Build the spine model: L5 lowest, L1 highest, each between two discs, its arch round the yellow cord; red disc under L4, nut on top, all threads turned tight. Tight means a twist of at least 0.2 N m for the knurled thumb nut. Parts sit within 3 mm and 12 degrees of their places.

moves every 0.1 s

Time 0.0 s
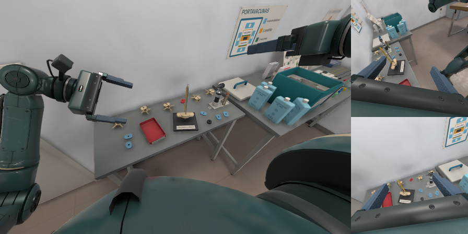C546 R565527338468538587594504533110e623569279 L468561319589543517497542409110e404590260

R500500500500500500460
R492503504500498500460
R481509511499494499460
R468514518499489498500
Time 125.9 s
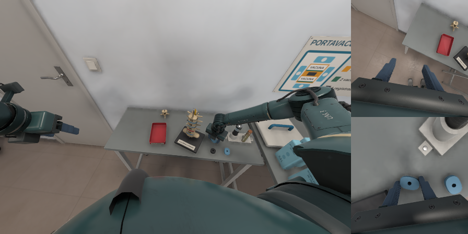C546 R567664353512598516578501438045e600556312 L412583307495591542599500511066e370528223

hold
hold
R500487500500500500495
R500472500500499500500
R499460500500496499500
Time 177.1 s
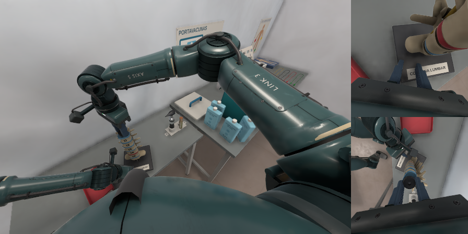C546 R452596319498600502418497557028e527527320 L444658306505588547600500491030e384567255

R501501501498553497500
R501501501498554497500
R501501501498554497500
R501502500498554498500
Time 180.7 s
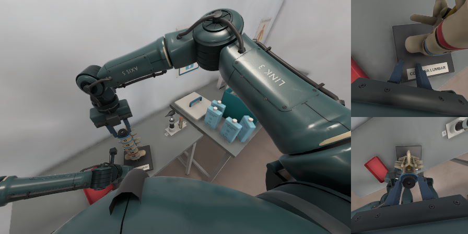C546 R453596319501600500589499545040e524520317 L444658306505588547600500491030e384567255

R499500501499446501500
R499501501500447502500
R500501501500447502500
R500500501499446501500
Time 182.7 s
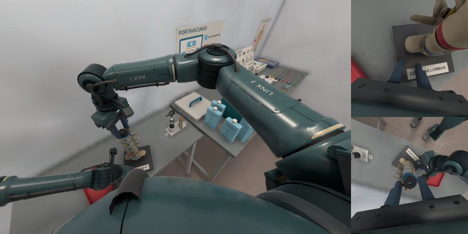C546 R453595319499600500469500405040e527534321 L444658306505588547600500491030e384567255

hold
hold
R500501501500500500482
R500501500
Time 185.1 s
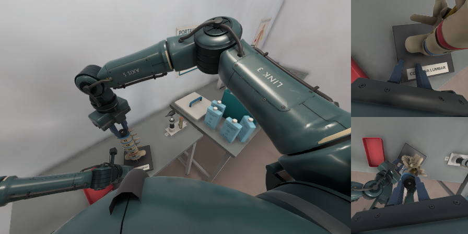C546 R452595320500600503551498586028e525522318 L444658306505588547600499491030e384567255

R502502498497554499500
R502502498497554499500
R502502497498554499500
R502502497498553499500
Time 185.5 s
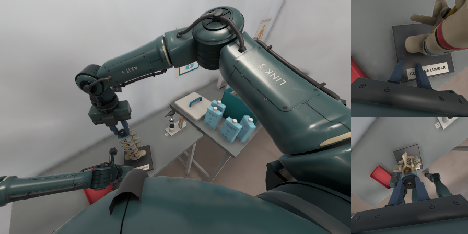C546 R453595320500600502598500522028e524519316 L444658306505588547600499491030e384567255

R502503497498553499500e496489494
R501503497498553498500
R501503497498554498500
R501503497498553498500
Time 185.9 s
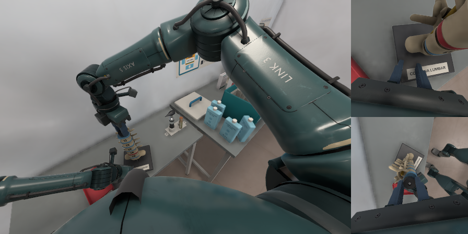C546 R453595320499600501577502436028e522513313 L443658306505588547600500491030e384567255

R500503497498553498500
R500503497498550498500
R500503497498531498500
R500503497498511498500
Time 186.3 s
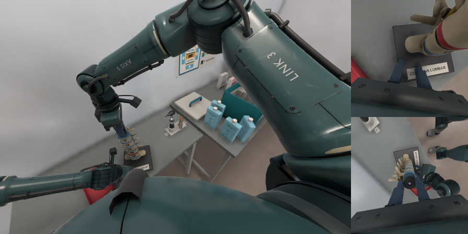C546 R453595320499600502529502404028e521509310 L444658306505588547600500491030e384567255

hold
hold
R500503497497499499512
hold
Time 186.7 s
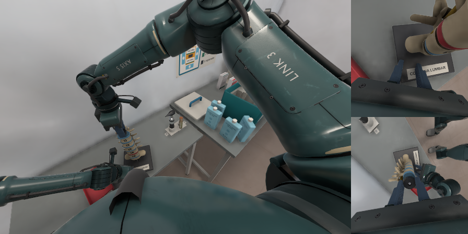C546 R453595319499600501529501404033e520509310 L444658306505588547600500491030e384567255

hold
R499502500
R499501501499496500500
R499500501500478500500
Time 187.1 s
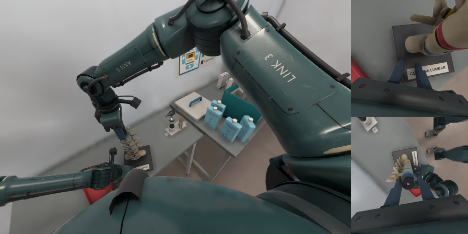C546 R453596319500600500535500406040e520510311 L444658306505588547600499491030e384567255

R500500501500458501500
R500500501499448501500
R500500501499446501500
R499500502500446502500
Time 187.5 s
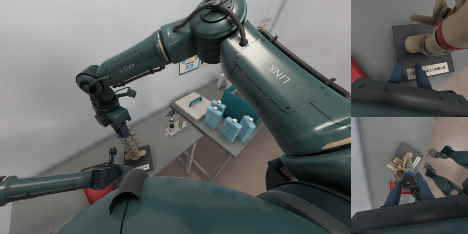C546 R453595319500600499591500458040e522514314 L444658306505588547600499491030e384567255

R500501502500446502500
R500501501500447501500
R500500501500447501500
R499500501500446501500
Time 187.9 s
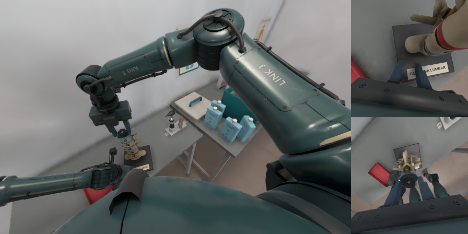C546 R453595319500600500593500537040e524519317 L444658306505588547600499491030e384567255

R500501501499446501500
R500501501499447501500e502507503
R499501501500446502500
R499500501500447502500
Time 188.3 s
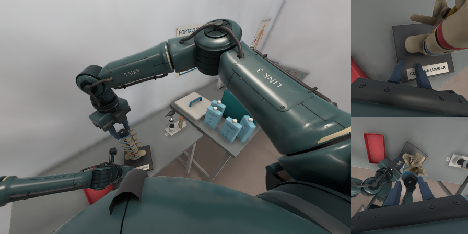C546 R453596319500600500537500593040e525523318 L444658306505588547600499491030e384567255

R500500502500446501500
R500500502500446501500
R500500501499447501500
R500501501499446501500
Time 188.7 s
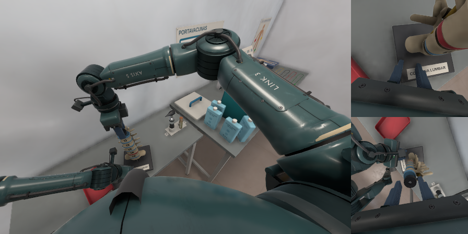C546 R453595319500600500459500591040e526526320 L444658306505588547600500491030e384567255

R499501501500446501500e500504501
R499501501500446501500
R499501501500447501500
R500500501499447501500
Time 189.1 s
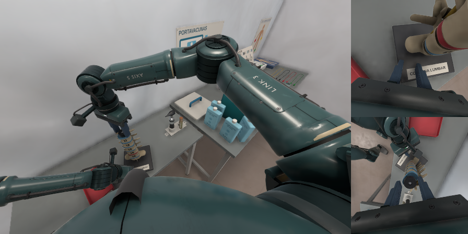C546 R453596319500600501406500533040e526529320 L444659306505588547600500491030e384568255

R500500501499447501500
R500501501500446501500
R500500502500446502500
R500500501500446501500e500501500
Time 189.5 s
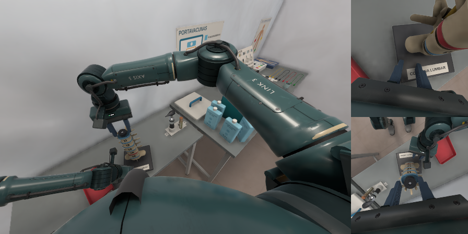C546 R453595319499600500411499454040e527532321 L444658306505588547600500491030e384567255

R500501501500446501500
R499501501499446501500
R500500501499451501500
R500501501500469501500
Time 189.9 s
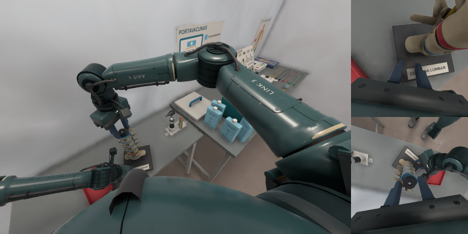C546 R453595319499600500466499406040e527533321 L444658306505588547600500491030e384567255

R499501501500489500500
R499500501
hold
R500501501500500500482
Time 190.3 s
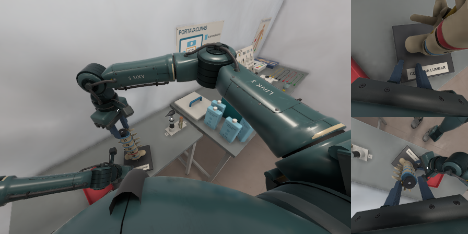C546 R453595319500600500470499405040e527533321 L444658306505588547600500491030e384567255

R500501501
hold
hold
R500500501500504500500
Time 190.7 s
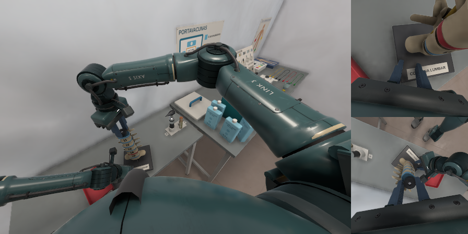C546 R453595319500600500470500404028e527533321 L444658306505588547600500491030e384567255

R500500501500523499493
R499501501500543499500
R500501501500552499500
R500501501500554498500
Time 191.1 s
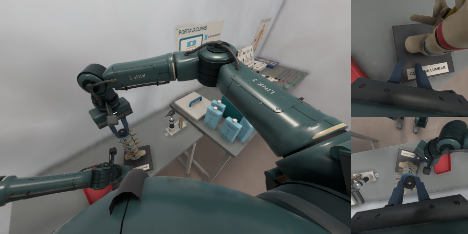C546 R453595319499600500426499433028e527532321 L443658306505588547600500491030e384567255

R500501501500554498500
R500501501500554497500e497490497
R501501502500554497500
R501501502499553497500
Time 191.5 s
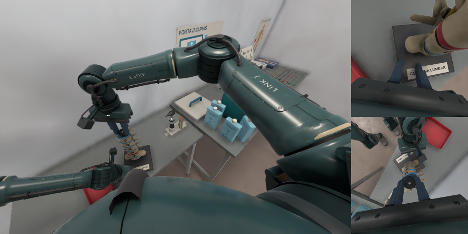C546 R452595319497600501402497517028e528529321 L444658306505588547600499491030e384567255

R501501502499554496500
R502501501499554496500
R502501501499554496500
R502501501498554496500
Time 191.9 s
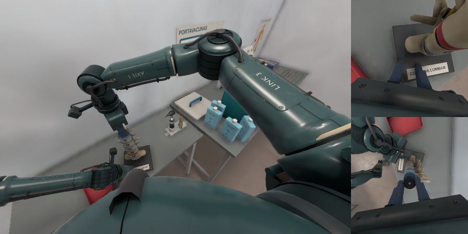C546 R452595319497600503445496583028e527527320 L444658306505588547600499491030e384567255

R503501501497554496500
R503501500497554496500
R503501500496554496500
R503502499496555497500
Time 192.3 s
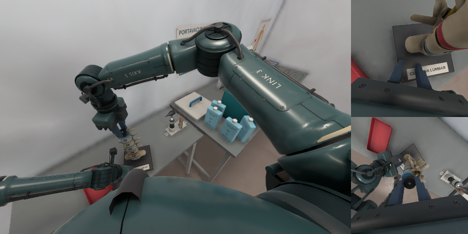C546 R452595319499600503522497597028e526524319 L444658306505588547600499491030e384567255

R503502499497555498500
R503502498497554499500e498492497
R503502498497554499500
R502502498497554499500
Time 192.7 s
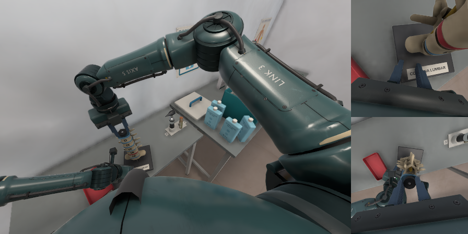C546 R452595320500600503587498550028e524520317 L444658306505588547600499491030e384567255

R502502497497554499500
R502502497497554499500
R502502497498553499500
R501502497498553499500
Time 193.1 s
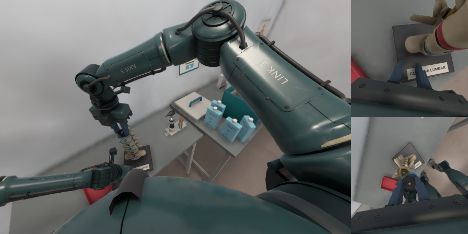C546 R453595320500600501596500472028e523516315 L444658306505588547600499491030e384567255

R501503497498554499500
R501503496498553499500
R500503496498553498500
R500503497498550498500
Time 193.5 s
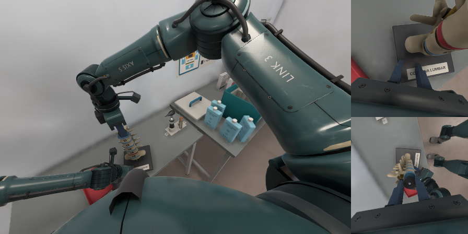C546 R453595320499600501554502416028e522512313 L443658306505588547600500491030e384567255

R500503497498531498500
hold
R500503497498501499500
R500503497498500499500
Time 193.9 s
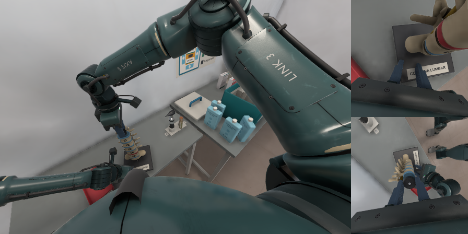C546 R453595320499600501529502404028e521510311 L444658306505588547600500491030e384567255

hold
R499503497498499499511
hold
hold
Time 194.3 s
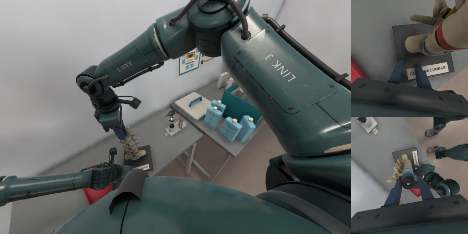C546 R453596319499600501529501404039e521510311 L444658306505588547600499491030e384567255

hold
R500501501499496500500
R500500501499477500500
R500500501499457501500
